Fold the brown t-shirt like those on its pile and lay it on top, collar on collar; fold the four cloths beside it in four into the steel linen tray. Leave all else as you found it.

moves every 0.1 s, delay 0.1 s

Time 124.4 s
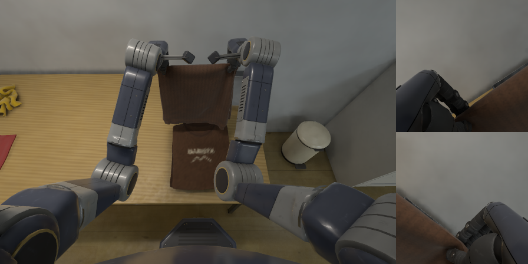C560 R524617387499597526490474596002t522531624i521551626m504546625r487547622l473549610e518613282 L467618384499597525502525403003t511470624i521453625m505451626r487450623l472451609e443618285 E500560

R500506525504499501500 L500505524504499500500
R500509525504500501500i497475487 L499508524504499500500
R500510523504500500500e500493509 L499511522504500500500
R499511519504500500500 L499512519504500500500
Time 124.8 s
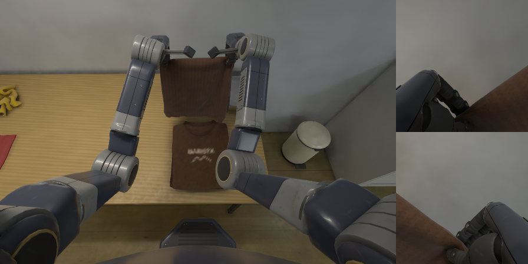C560 R524621398498595530489470595002t522531624i521551626m504546625r487547622l473549610e519610287 L466621396498595530503530405003t511470624i521453625m505451627r487450623l472451609e444616289 E500560

R499510514504500500500 L499510514504500500500
R500507509 L499506510
R500503503 L499503504
R500500500 L500500500
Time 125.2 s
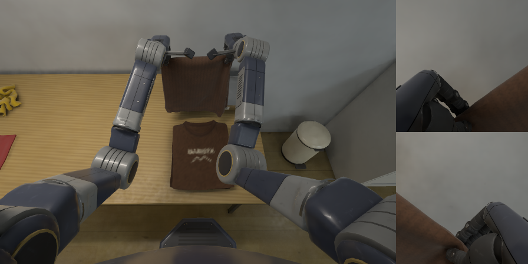C560 R523625403498594533489467594002t522531624i521551626m504546625r487547622l473549610e520609288 L466625401498594533503533406003t511470624i521453625m505451627r487450623l472451609e444615290 E500560

hold
L500499498501500500500
L500499498
hold
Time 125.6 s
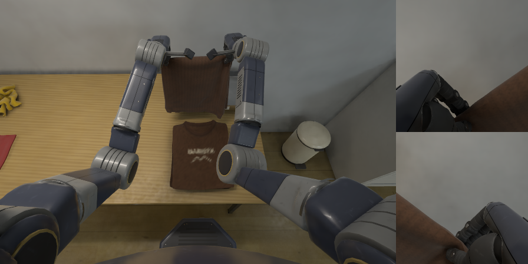C560 R523625403498594534489466594002t522531624i521551626m504546625r487547622l473549610e520609289 L466625401498594534503534406003t511470624i521453625m505451627r487450623l472451609e444615290 E500560

hold
hold
L500498498
hold
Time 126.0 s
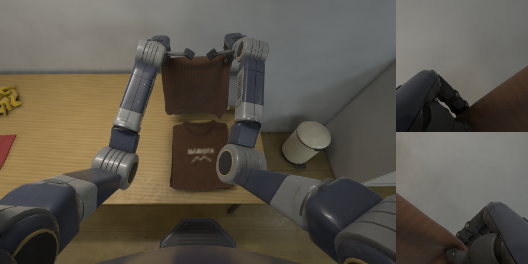C560 R523625403498594534489466594002t522531624i521551626m504546625r487547622l473549610e520609288 L466625401498594534503534406003t511470624i521453625m505451627r487450623l472451609e444615290 E500560

hold
hold
hold
hold
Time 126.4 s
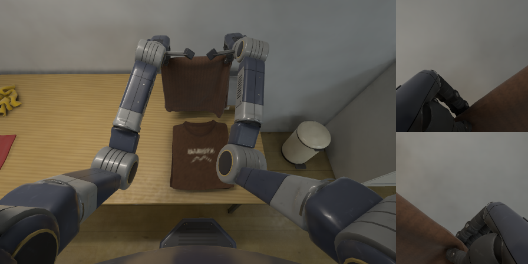C560 R523625403498594534489466594002t522531624i521551626m504546625r487547622l473549610e520609289 L466625401498594534503534406003t511470624i521453625m505451627r487450623l472451609e444615290 E500560

hold
hold
hold
hold
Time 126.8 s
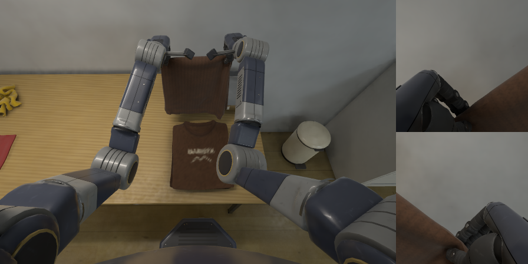C560 R523625403498594534489466594002t522531624i521551626m504546625r487547622l473549610e520609288 L466625401498594534503534406003t511470624i521453625m505451627r487450623l472451609e444615290 E500560

hold
hold
hold
hold
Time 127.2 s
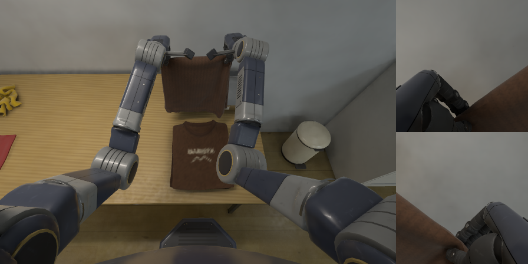C560 R523625403498594534489466594002t522531624i521551626m504546625r487547622l473549610e520609288 L466625401498594534503534406003t511470624i521453625m505451627r487450623l472451609e444615290 E500560

hold
hold
hold
hold
